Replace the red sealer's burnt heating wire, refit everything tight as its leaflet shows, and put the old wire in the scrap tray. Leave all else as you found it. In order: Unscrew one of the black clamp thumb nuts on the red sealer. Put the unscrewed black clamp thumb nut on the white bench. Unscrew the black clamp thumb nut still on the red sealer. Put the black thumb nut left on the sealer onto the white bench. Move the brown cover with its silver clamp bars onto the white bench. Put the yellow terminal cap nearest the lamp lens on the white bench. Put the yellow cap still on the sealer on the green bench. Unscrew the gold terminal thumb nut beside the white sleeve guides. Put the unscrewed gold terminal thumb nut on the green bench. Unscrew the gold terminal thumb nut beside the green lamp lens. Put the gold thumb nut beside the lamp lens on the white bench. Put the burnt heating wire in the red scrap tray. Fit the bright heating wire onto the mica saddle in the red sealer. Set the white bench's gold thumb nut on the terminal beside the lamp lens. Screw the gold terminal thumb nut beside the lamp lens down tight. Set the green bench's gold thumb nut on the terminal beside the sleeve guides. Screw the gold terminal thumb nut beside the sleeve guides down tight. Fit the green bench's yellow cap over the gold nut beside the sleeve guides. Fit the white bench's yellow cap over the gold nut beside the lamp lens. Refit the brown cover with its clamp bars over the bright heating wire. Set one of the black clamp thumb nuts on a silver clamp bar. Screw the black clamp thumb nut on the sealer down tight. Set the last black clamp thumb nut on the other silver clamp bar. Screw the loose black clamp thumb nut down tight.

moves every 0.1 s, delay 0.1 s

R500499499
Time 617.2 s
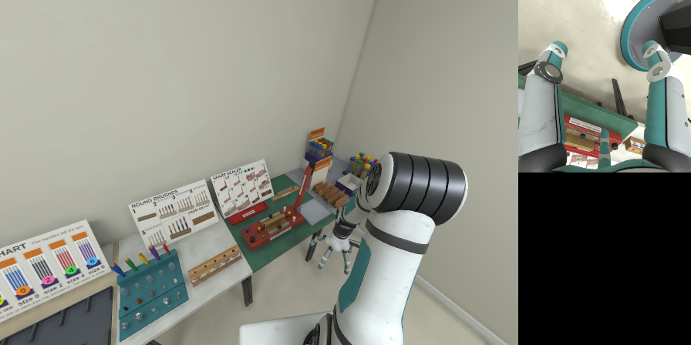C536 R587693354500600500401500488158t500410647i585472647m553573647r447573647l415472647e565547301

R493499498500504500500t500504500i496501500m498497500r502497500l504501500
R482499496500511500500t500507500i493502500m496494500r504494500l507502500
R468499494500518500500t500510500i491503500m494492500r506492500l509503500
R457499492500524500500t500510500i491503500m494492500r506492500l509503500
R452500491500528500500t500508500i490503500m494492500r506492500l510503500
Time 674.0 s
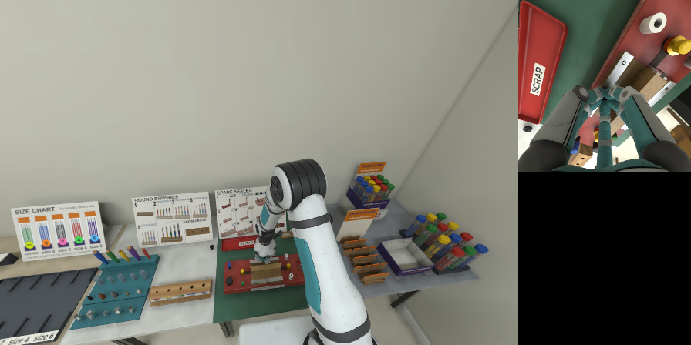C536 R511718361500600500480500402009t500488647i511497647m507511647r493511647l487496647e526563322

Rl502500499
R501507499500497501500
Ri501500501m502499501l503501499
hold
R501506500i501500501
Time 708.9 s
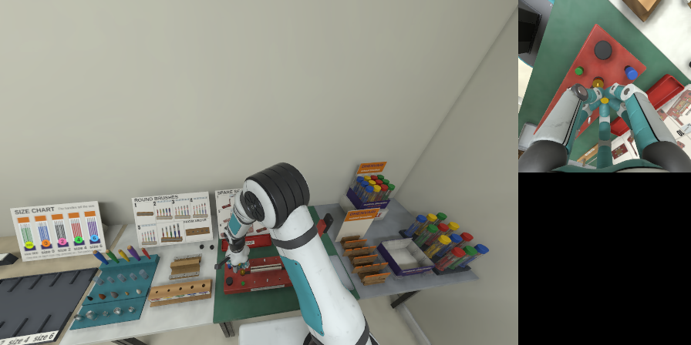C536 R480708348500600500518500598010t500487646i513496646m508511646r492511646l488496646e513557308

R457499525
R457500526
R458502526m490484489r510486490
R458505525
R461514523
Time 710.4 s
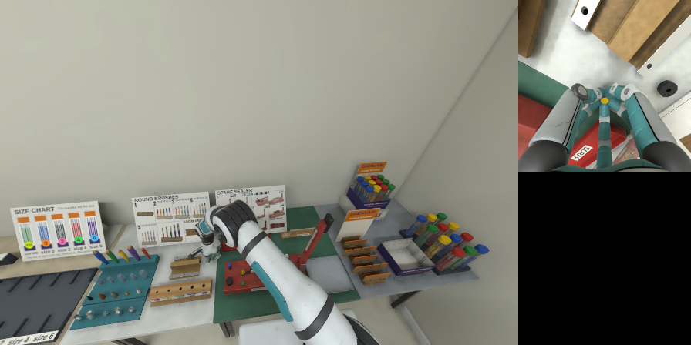C536 R441736372500600500518500598010t500487646i513496646m508511646r492511646l488496646e490598322

Rt500509495i488504493m492488492r508490493l512504493
Rt500503499i496502498m497496498r503496498l504502498
Rt500499500i501500500m500501500r500501500l499500500
hold
Rt500499499m501500499r500501499
Ri501500500m501500500r500501500l499500500
Rt500497500i503499500m502502500r498502500l497499500
Rt500496500i504499500m502503500r498503500
Rt500497500i502499500m503503500l497499500
Rt500499500m502503500r498502500l497499500
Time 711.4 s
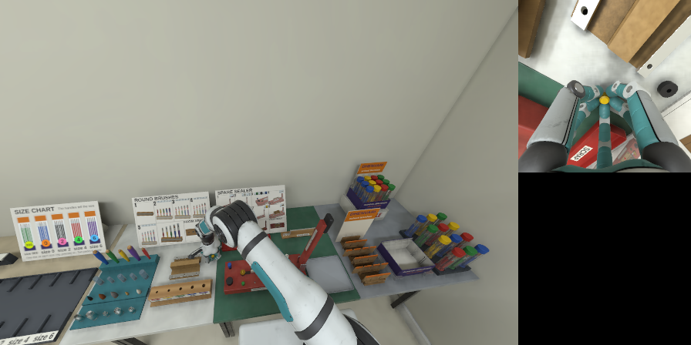C536 R441736372500600500518500598018t500482646i517494646m510513646r490514646l484495646e490598322

R501497499r499501500
R501486499l499500500
R502473499
R505459499500497499500
R510452498500494498500t500499500i501500500
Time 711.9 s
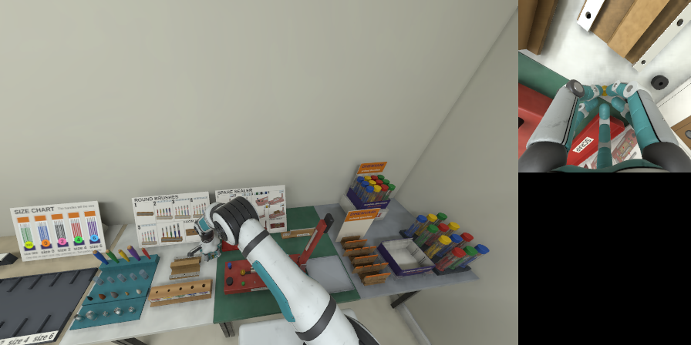C536 R441729371500600500518500598022t500482646i517494646m511516646r489515646l482494646e491594321

R518451496500492498500r500500501
R528456493500492498500t500499501
R539466492500492498500l500500501
R546476491500492498500
R550487490499492498500
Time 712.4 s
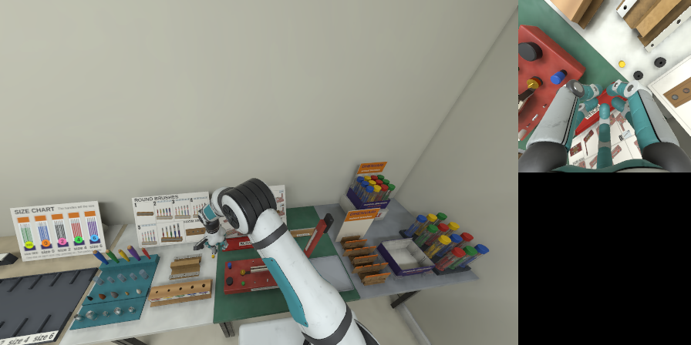C536 R455707369503600501503499600023t500481647i518494646m511516646r489515647l482494647e500573315

R552494489499492498500
R553498489500492498500
R553498489500492498500
R553499488500492498500
R553499488499492498500
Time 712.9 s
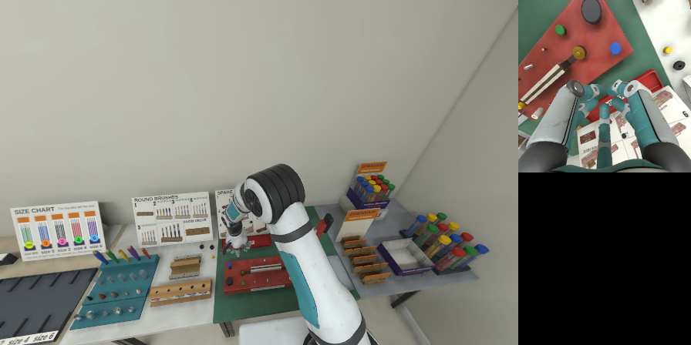C536 R483705364505600501488500599023t500481647i518494646m511516646r489515647l482494647e513561313

R553499489499492498500
R553499489500492498500
R552499489500492498500
R552499489499492497500
R553499489499492497500
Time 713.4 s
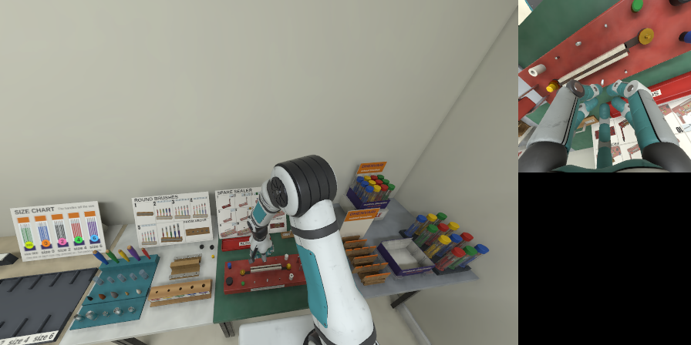C536 R511705358508600501473501596023t500481647i518494646m511516646r489515647l482494647e526554311

R552499489500492498500
R550499489500492498500
R545499490499493498500
R535500493499495498500
R525500495500496498500
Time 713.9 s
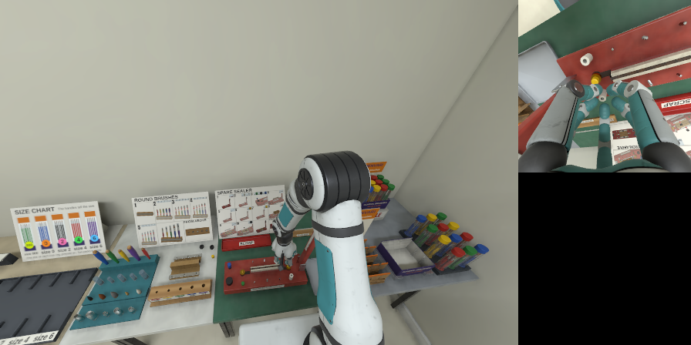C536 R536705353511599501460503592023t500481647i518494646m511516646r489515647l482494647e538551310

R513499497
R505499498
R501499499
hold
R500500500t500499500i501500501r499501500l499500500
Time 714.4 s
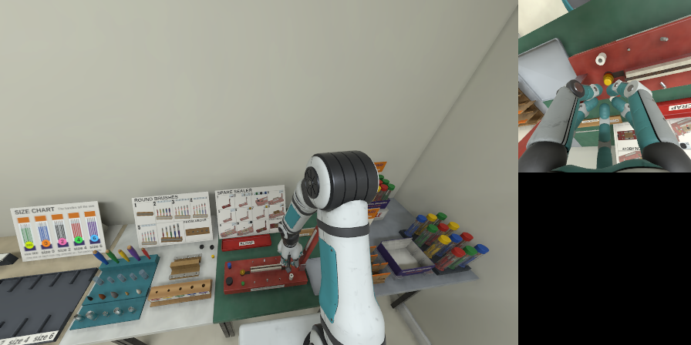C536 R541705352512599502458504590023t500481647i518494646m511516646r489515647l482494647e541550310

R501509500
R501519499
R501525498
R501526499
R501522499
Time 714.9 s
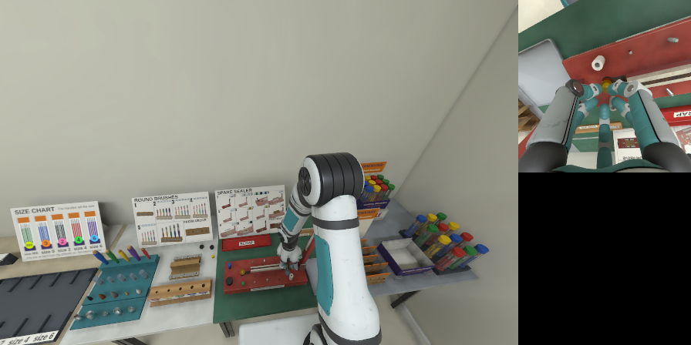C536 R541714352512599501458504590024t500480647i519494647m511516646r488516647l481494647e540555316

R501514499
R500506498
hold
R501500499
hold
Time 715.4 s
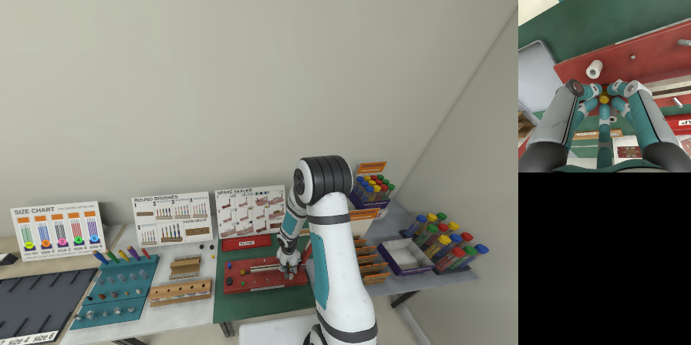C536 R541719352512599502458504591024t500480647i519494647m511516646r488516647l481494647e539560321

Rt500503500i497501500m500499501r502498500l503501500
R501499499t500506500i494502500m498497501r504495500l506502500
Rm497496500
Rt500506499i494502499m496495499r504495499l506502499
Rt500506499i494502499m496495499r504495499l502500499
Rt500501499i498500499m497496500r501499499
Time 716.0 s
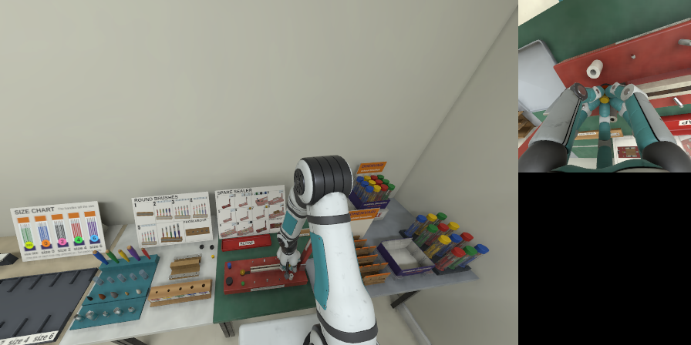C536 R541719352512599502458504590014t500485647i514496647m509512647r491512647l486496648e539560321

Rt500505497i492502495m496495496r504493495l509502495
Rt500510494i486504491m493490492r508488491l515505491
Rm493490492r509488492
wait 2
Rr508489492
hold
R501497499
R501495499
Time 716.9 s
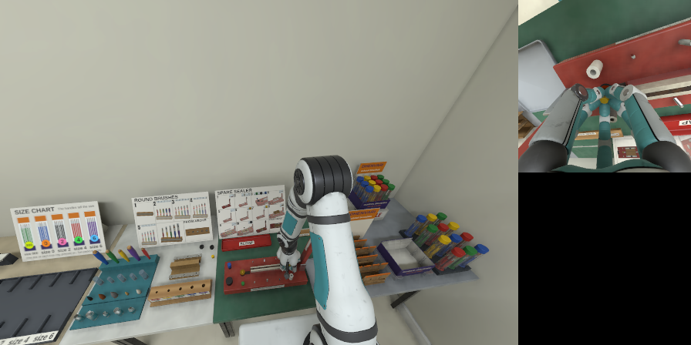C536 R541719352512599502458504591010t500487647i513496647m508510646r492511647l487496647e539560321

R501490499t500510494i486504492r508488492l515505492
R501485499m493491493
R501483500l515504492
R501483500
R501489499
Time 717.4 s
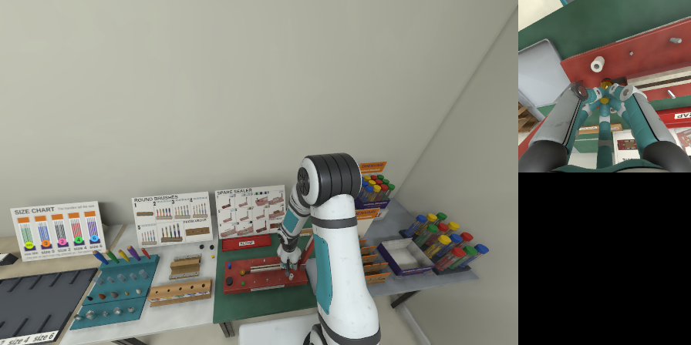C536 R541713352512599502458503591010t500487646i512496647m508511646r492511647l487496647e539556317

hold
hold
hold
R500492508
R498486519
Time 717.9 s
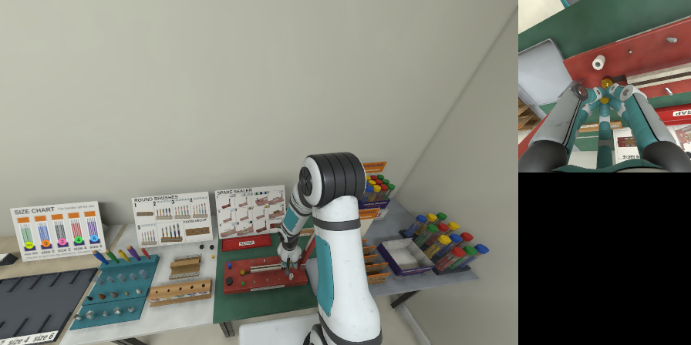C536 R541711353512599502458504590010t500487646i512496647m508511646r492511647l487496647e540554315

R497489533
R496496544
R495499551
R496500551
R505499547
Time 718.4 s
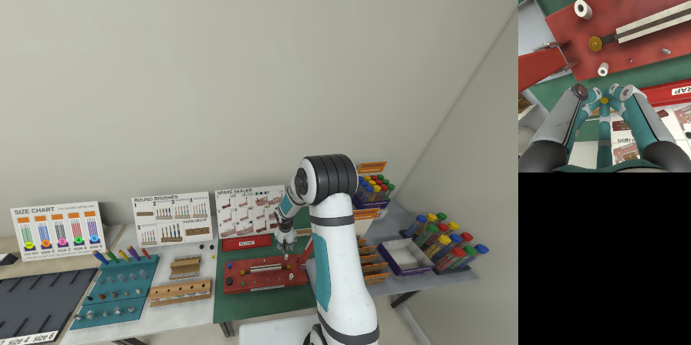C536 R539707374512599501458504590010t500487646i512496647m508511646r492511647l487496647e539557319

R515501541
R526510527
R531522511
R522536502t500511494i484505490m491489493r508486491l516505490
R508545499t500512493i483505489m491489492r509485490l517506489
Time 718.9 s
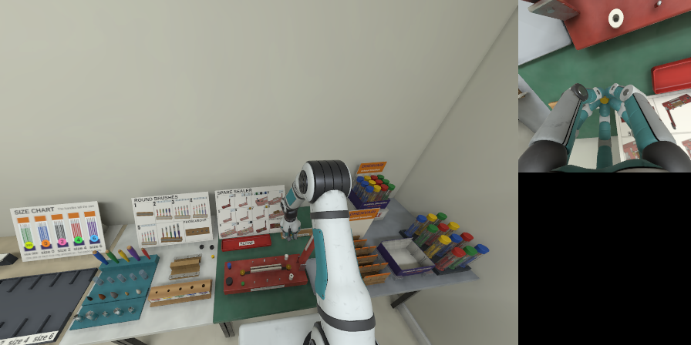C536 R549714390512599501458504591010t500487646i512496647m508511646r492511647l487496647e544567329

R501546499t500513493i481506488m490487491r510484489l519506488
R500540499
R500529499
R500518498t500513492r510484488
R500508499
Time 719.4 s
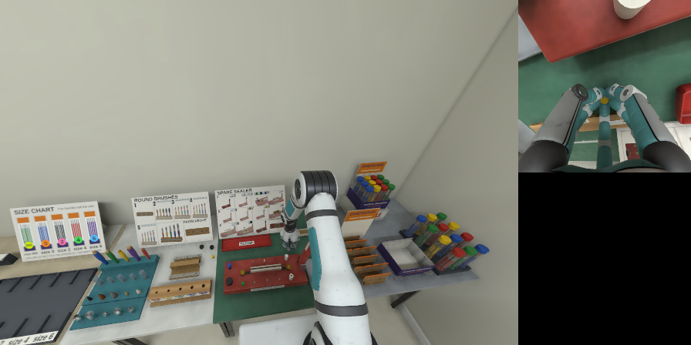C537 R549735389512599501458504590010t500487646i512496646m508511646r492511647l487496647e544582339

hold
hold
Rt500510495i486504492m493490493r508487492l515504492
Rt500503499i495501498m497497498r503496498l505502498
Rt500499500i501500500m500501500r500501500l500500499
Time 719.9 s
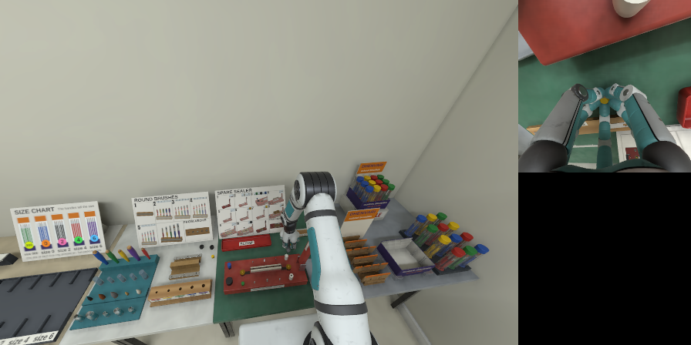C536 R549736390512599502458504590010t500487647i512496646m508511646r492511647l487496647e544584340

Rm501501500l500500499
Rt500499499i501500500r500500499l500500499
Ri502500500m501501500r500500499l500500499
Rt500497499i504499500m502502500r499502499l498499499
Rt500496500i506499500m503504500r498503499l497499499
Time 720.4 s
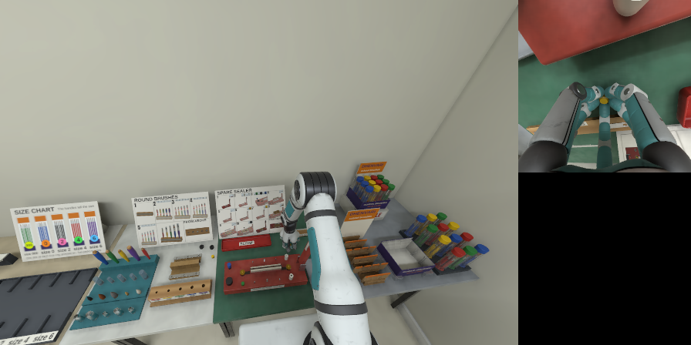C536 R549736390512599502458503590015t500485646i513496646m508512646r491513647l484495647e544584340

Rt500497500i506498501m503504500
Rm503504500
R501498499m503503501
R501487499i504499502m501501501r500500501l500500501
R501474499500504500500m499499500
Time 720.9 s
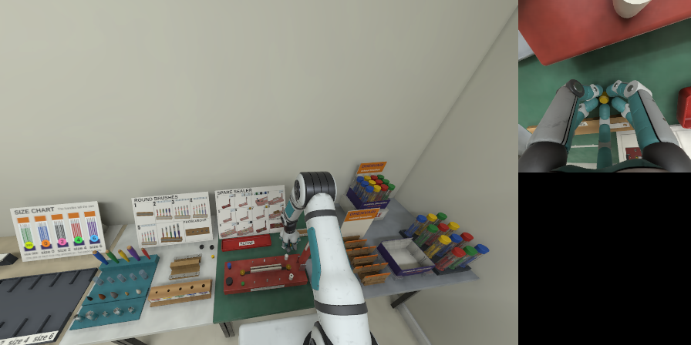C537 R549736389512599502458504590023t500482646i518494646m512517646r489516646l482494646e544584340

R501464500502521501500i500500501m499498500
R501460500504539501500i499500500
R500459500505548501500
R498460499506550502500i499500499
R489467498505551502500m500500501
